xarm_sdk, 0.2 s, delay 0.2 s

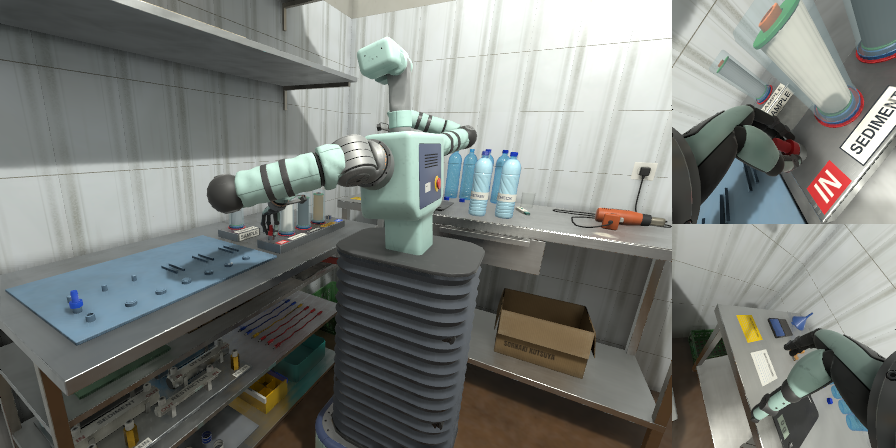R 270 -506 313, 0 0 -100, 50 -87 1, 81, tips 13 -10 103, 18 89 104, 3 90 105. L 447 100 59, 0 0 -100, -98 19 0, 19, tips 13 -22 104, 20 -53 106, 6 -54 105. Base. Camera -303 924 393, 49 -83 -26, -86 -52 3
right.set_servo_cartesian([269.6, -505.7, 313.4, 179.7, -0.1, 30.0])
right.set_gripper_position(850)
right.move_thumb(12.6, -10.4, 103.3)
right.move_index(17.8, 89.0, 104.3)
right.move_middle(3.4, 89.6, 105.3)
left.set_servo_cartesian([447.5, 100.3, 58.9, -180.0, -0.2, -101.0])
left.set_gripper_position(200)
left.move_thumb(12.5, -22.0, 104.2)
left.move_index(20.3, -53.3, 105.6)
left.move_middle(5.5, -53.9, 105.4)
base.move(0.0, 0.0, 0.0)

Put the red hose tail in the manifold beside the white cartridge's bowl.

right.set_servo_cartesian([269.4, -505.6, 313.5, 179.7, -0.1, 30.0])
left.set_servo_cartesian([447.3, 100.2, 73.3, -180.0, -0.2, -100.9])
left.set_gripper_position(339)
left.move_thumb(12.4, -16.1, 104.2)
left.move_index(20.2, -61.5, 105.6)
left.move_middle(5.5, -61.2, 105.4)
base.move(-0.1, 0.1, 0.0)
